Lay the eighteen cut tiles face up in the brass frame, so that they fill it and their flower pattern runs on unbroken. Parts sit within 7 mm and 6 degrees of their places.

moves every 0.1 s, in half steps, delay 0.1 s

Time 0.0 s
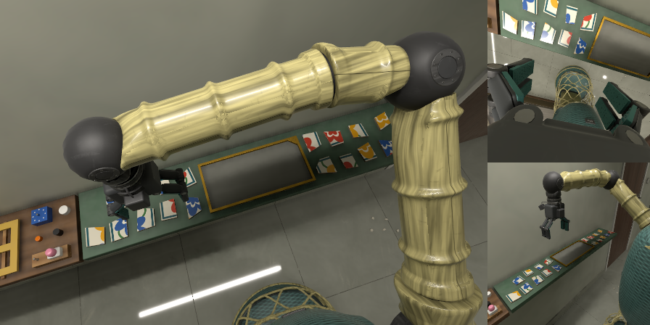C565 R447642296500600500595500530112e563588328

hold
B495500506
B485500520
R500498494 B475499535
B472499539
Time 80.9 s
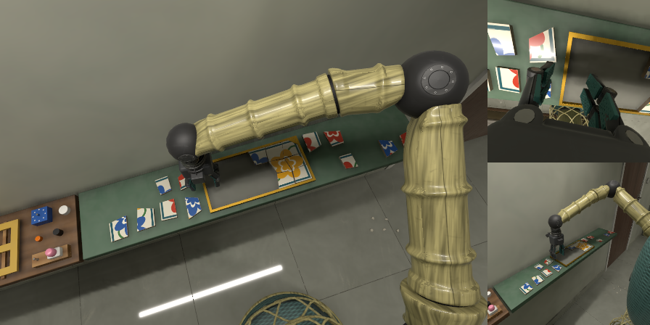C565 R460698326501600500598499517059e576603334

R406500443e403494480
R406500443e403498478
R408500444
R410502444
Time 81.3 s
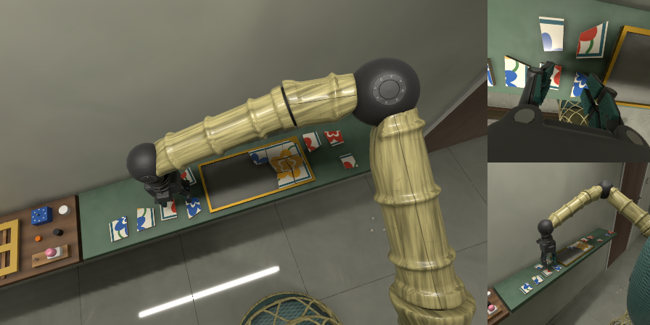C565 R437698313501600500599499517059e550602329

R412504445
R421506453
R439508464
R460510476
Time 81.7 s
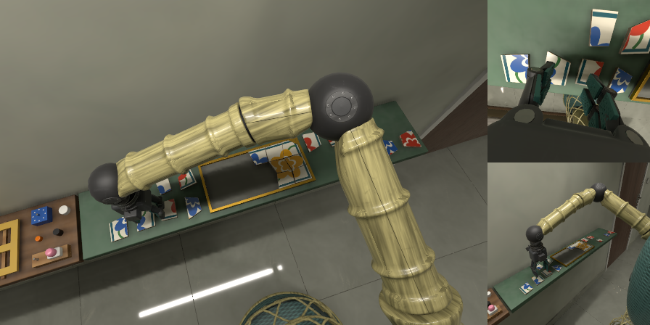C565 R420700302501600500599499517059e533605324

R479508488
R493504495
Re498494495
hold
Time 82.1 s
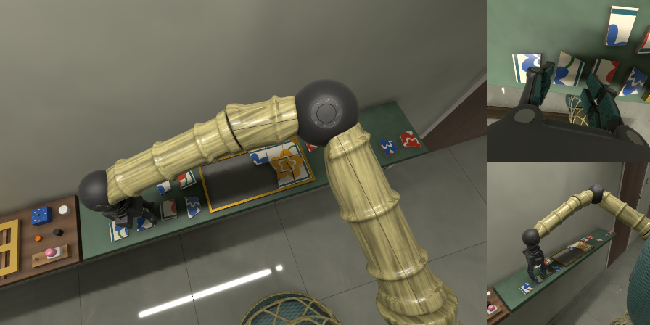C565 R418701301500600500599500517059e530606323

hold
R500500500500502500500
hold
hold
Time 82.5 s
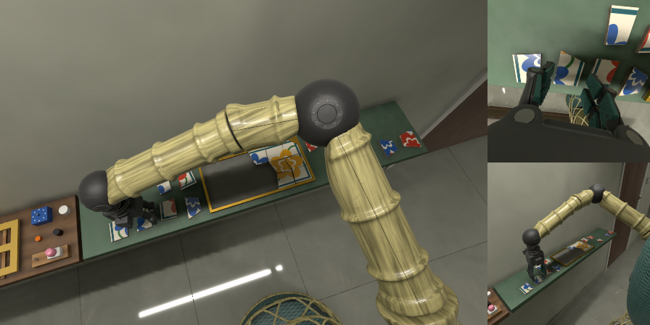C565 R418701301500600500599500516059e530605322

R500510500
R500522500
R500528500
R500526500
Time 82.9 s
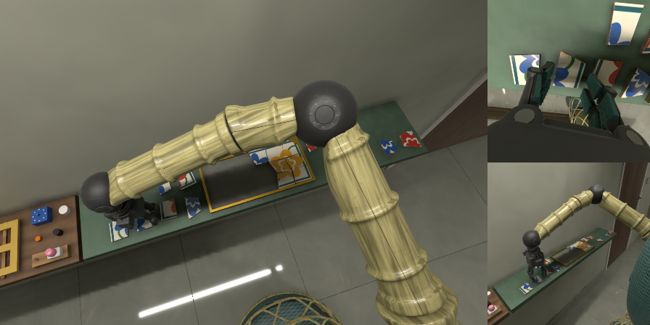C565 R417704300500600500599500516059e530606323

R500522500
R500518500
R500510500
R500504500
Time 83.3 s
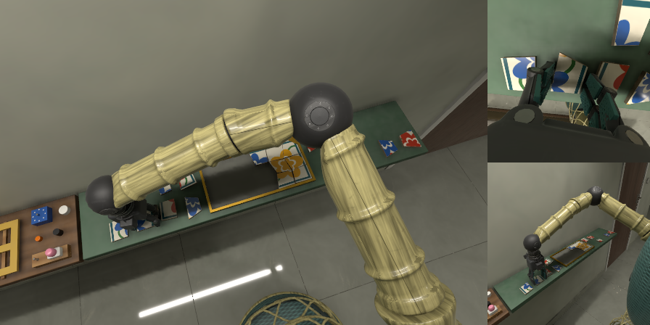C565 R418708301500600500599500516059e529609323

hold
R500500500500500500490
hold
hold
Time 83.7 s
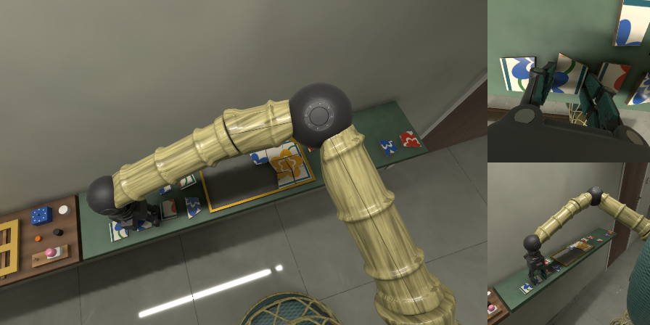C565 R417709301500600500599500516053e529609323

hold
R500496500
R500490500500500500495
R500480500
R500474500
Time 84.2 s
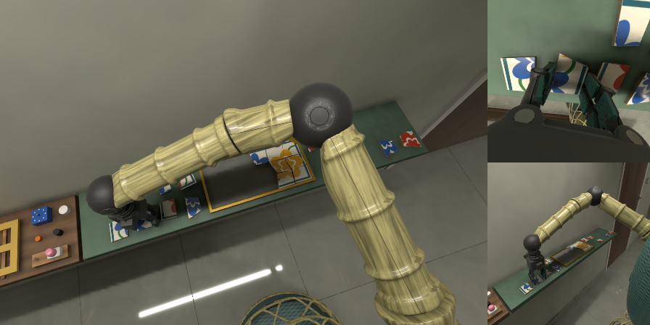C565 R418707301500600500599500516053e529608323

R501476498
hold
R500496500
hold
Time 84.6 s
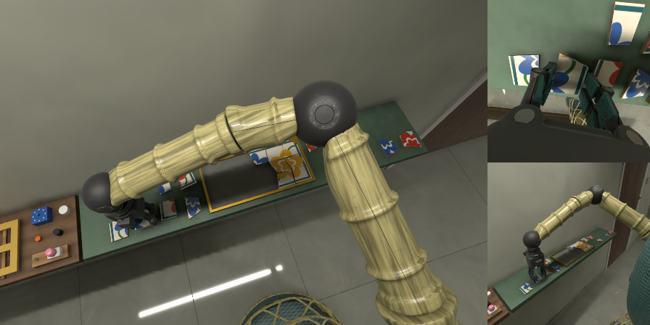C565 R418704301500600500599500516053e530607323

hold
R506492500500504500500
R519486505500510500500
R550480515500522500500
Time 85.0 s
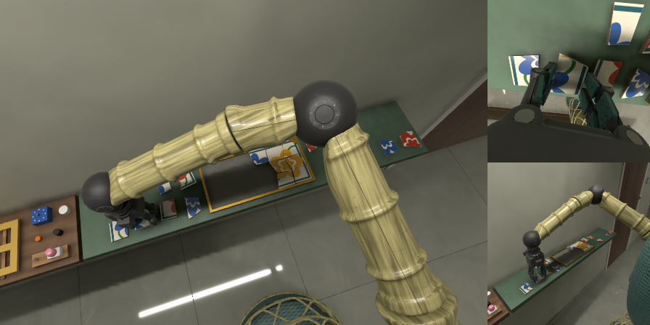C565 R418703301500600500599500514053e532605323

R581480524500538500500e574456509
R602484530500548500500e592450507
R610486531498550499500e600454506
R612492532498552499500
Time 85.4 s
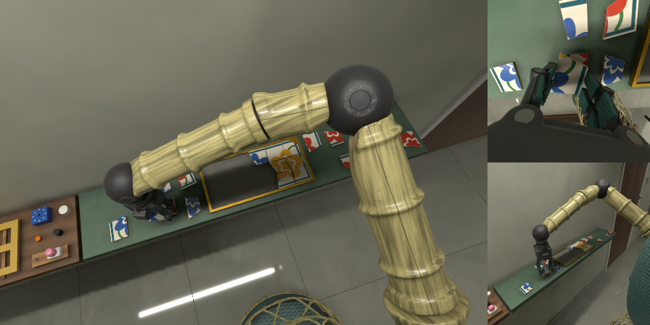C565 R436699306500600500599501485053e551596325

R613496534501554498500
R613500534501554498500
R611498534499552497500
R611498534499552497500e599468488
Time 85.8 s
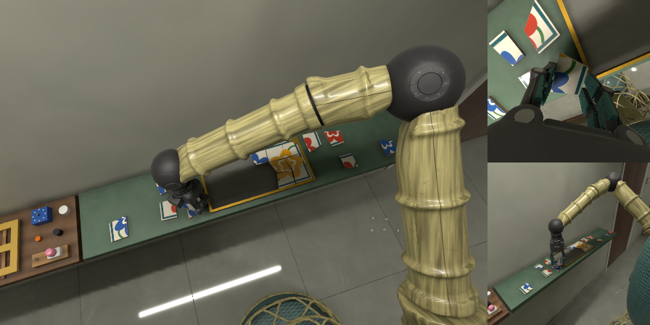C565 R460699314499600500585501448053e573589325

R613498534501552498500e597468481
R612498532500554500500e600472480
R612500532500554500500e598478477
R609504533499552497500e593484475
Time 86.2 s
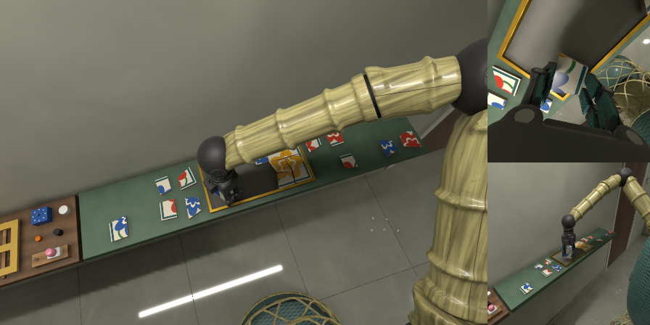C565 R485698321499600500559501419053e595583321

R602508530499548497500e584490476
R583512525501540498500
R561514519501528498500
R536514512501516498500
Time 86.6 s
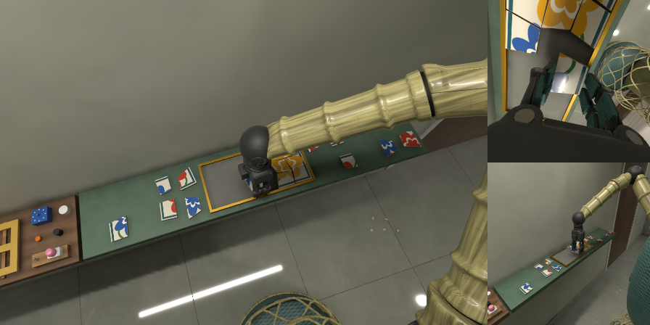C565 R503700326499600500532500405053e608582317

R515510506501508498500
R504504501
hold
hold
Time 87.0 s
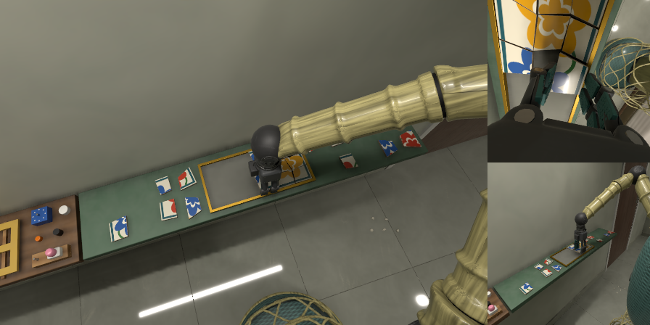C565 R508702328500600500524500403053e611582317

R500504500
R500508500
R498510499
R498508499
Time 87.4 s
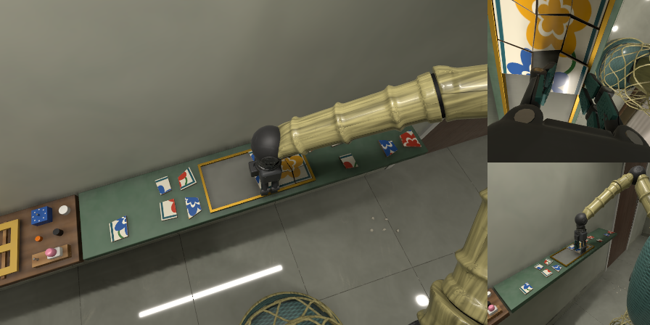C565 R508704328500600500524500403053e611582317

R500508500
R500508500
R501506498
R503504499
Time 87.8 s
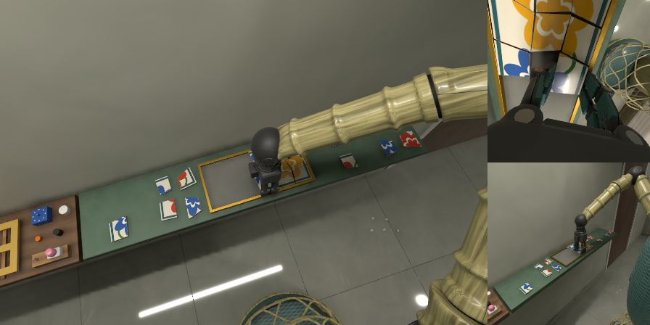C565 R508706328500600500524500403053e610583318

R503502497
hold
hold
hold
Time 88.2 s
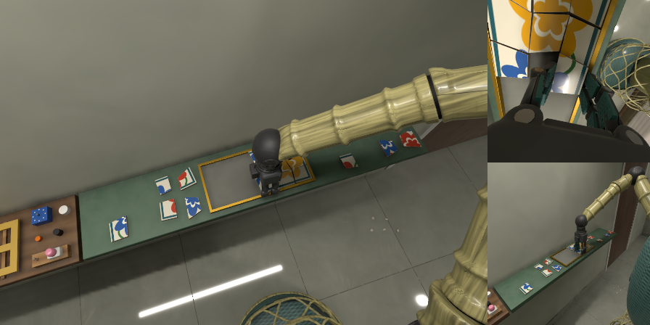C565 R509706328500600500524500403053e610583318

hold
R500500500500500500514
R500500500500500500503
R498498499
R493488497
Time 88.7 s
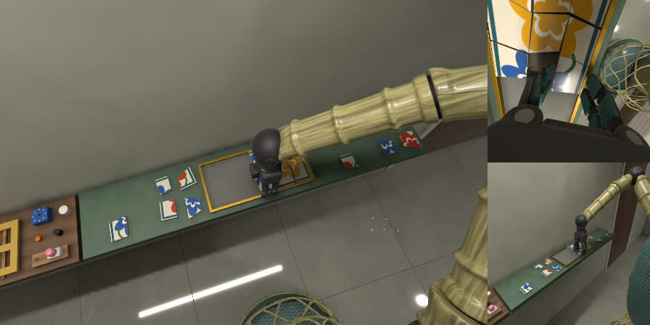C565 R509706328500600500524500403056e610583318

R483478494500502500520
R458472486500506500500
R431470478500510500500
R412474473500512500500
